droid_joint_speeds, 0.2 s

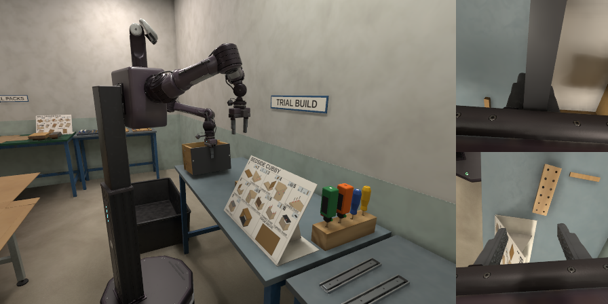R joints 131 58 -127 113 -81 18 50, 445 -295 365, 0 0 -100, 100 -1 0, 70. L joints 71 21 -90 74 -74 -12 127, 516 62 144, 0 -9 -100, 24 97 -9, 16. Torso joints 879. Base. Camera -373 -1185 556, 62 75 -24, 77 -64 0

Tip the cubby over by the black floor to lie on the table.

[-0.01, 0.01, 0.00, 0.01, 0.01, -0.01, 0.01, 0.37, 0.03, -0.14, -0.12, -0.19, -0.02, 0.08, -0.10, 1.00, 0.005, 0.000, 0.000, 0.00]
